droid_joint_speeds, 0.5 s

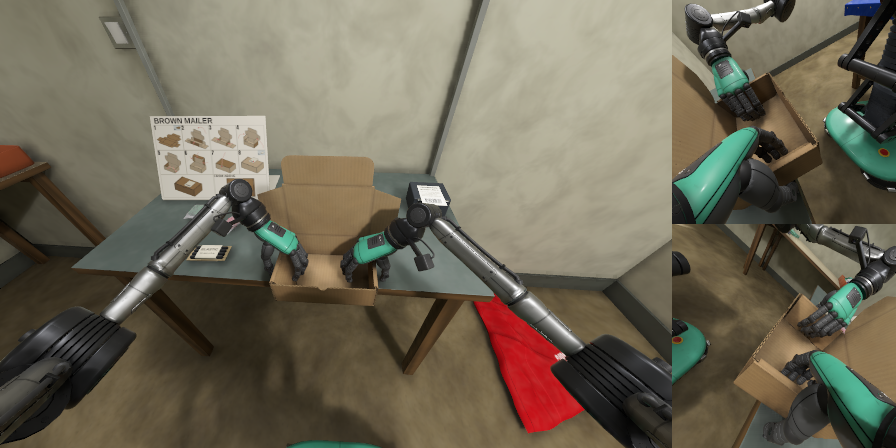R joints 47 28 -43 89 74 -79 -52, 491 -56 818, 1 -1 -100, 0 100 -1, 70, tips 15 4 125, 21 89 125, 4 90 125, -12 90 121, -28 90 109. L joints 49 30 -34 81 78 -99 -57, 481 158 836, -21 11 -97, 5 99 11, 43, tips 15 -25 124, 21 -82 125, 4 -85 126, -12 -86 121, -28 -77 109. Torso joints 239. Base. Camera 143 3 1299, 75 4 -66, 4 -100 -1

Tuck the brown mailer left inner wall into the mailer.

[0.00, 0.00, 0.00, 0.00, 0.00, 0.00, 0.00, 0.21, 0.000, 0.000, 0.000, 0.000, 0.000, 0.000, 0.000, 0.000, 0.000, 0.000, 0.000, 0.000, 0.000, 0.000, 0.000, 0.00, 0.00, 0.00, 0.00, 0.00, 0.00, 0.00, 0.63, 0.000, -0.012, 0.000, 0.000, 0.000, 0.000, 0.000, 0.000, 0.000, 0.000, 0.000, 0.000, 0.000, 0.000, 0.000, 0.000, 0.000, 0.000, 0.000]
